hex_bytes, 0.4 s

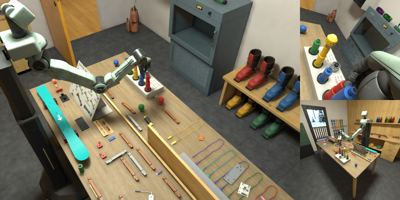R -51 1168 1460, -1 100 0, 29 0 96, 22, tips 19 34 148, 31 75 150, 9 74 150, -13 51 68. Base. Camera 2298, 0 71 71, 100 0 0

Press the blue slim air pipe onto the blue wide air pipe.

9B9C4B9077FD7F6613F0D800800800800800800800800800800800800800800800
